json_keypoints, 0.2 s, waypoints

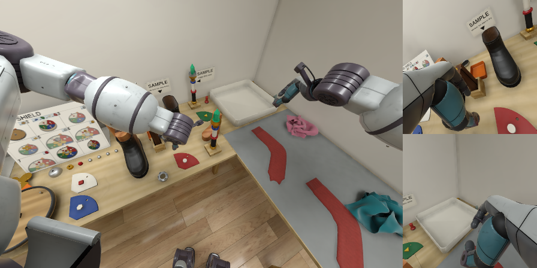R 702 -210 1119, 25 43 -87, 89 -45 4, 18, tips 24 31 133, 25 85 135, 9 55 93. L 500 241 944, -1 7 -100, -57 -82 -5, 27, tips 22 -25 153, 22 -91 155, 9 -54 93. Base. Camera 147 15 1504, 61 12 -78, 20 -98 0
{"right": {"points": [672.0, -261.5, 1223.4, 684.8, -201.7, 1118.5, 719.2, -218.9, 1119.9], "thumb": [24.0, 30.9, 133.0], "index": [25.3, 85.0, 135.0], "middle": [8.5, 54.6, 92.9]}, "left": {"points": [501.2, 233.6, 1063.8, 486.1, 222.1, 942.9, 513.2, 260.9, 945.1], "thumb": [21.9, -25.0, 153.0], "index": [21.9, -91.2, 154.7], "middle": [8.6, -54.3, 92.7]}, "base": [0.0, 0.0, 0.000]}

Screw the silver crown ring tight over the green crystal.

{"right": {"points": [671.5, -261.4, 1223.6, 683.8, -201.3, 1118.5, 719.0, -219.0, 1120.0], "thumb": [24.0, 31.0, 133.0], "index": [25.1, 85.0, 134.9], "middle": [8.5, 54.4, 92.2]}, "left": {"points": [467.5, 249.4, 1033.9, 455.8, 233.6, 913.1, 476.7, 276.7, 915.0], "thumb": [21.9, -24.9, 153.1], "index": [21.7, -91.0, 154.7], "middle": [8.5, -54.4, 92.9]}, "base": [0.6, -0.1, 0.000]}
